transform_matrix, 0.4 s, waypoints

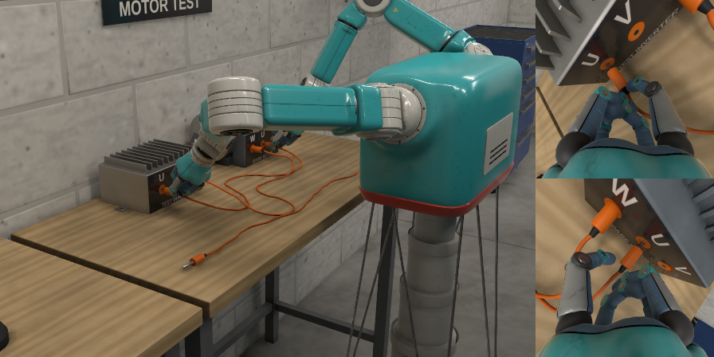R 528 -86 51, 53 4 -85, 7 -100 0, 35, tips 0 -25 121, -12 0 96, 0 23 123, 17 0 76. L 499 376 53, 61 2 -80, 4 -100 1, 3, tips 0 12 122, -12 0 97, 0 -5 118, 17 0 76. Base. Camera -494 1421 600, 54 -77 -34, -82 -58 1
right matrix: 0.844 0.066 0.533 0.528 0.055 -0.998 0.037 -0.086 0.534 -0.002 -0.846 0.051; gripper: 0.035; thumb: 0.000 -0.025 0.121; index: -0.012 0.000 0.096; middle: 0.000 0.023 0.123; ring: 0.017 0.000 0.076
left matrix: 0.795 0.044 0.605 0.499 0.043 -0.999 0.017 0.376 0.605 0.013 -0.796 0.053; gripper: 0.003; thumb: 0.000 0.012 0.122; index: -0.012 0.000 0.097; middle: 0.000 -0.005 0.118; ring: 0.017 0.000 0.076
base: 0.000 0.000 0.000

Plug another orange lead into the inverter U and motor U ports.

right index: -0.019 0.000 0.084; middle: 0.000 0.023 0.122; ring: 0.017 0.000 0.079
left matrix: 0.794 0.048 0.605 0.499 0.045 -0.999 0.020 0.378 0.606 0.011 -0.796 0.053; gripper: 0.000; thumb: 0.000 0.007 0.119; index: -0.018 0.000 0.084; middle: 0.000 0.008 0.110; ring: 0.017 0.000 0.080
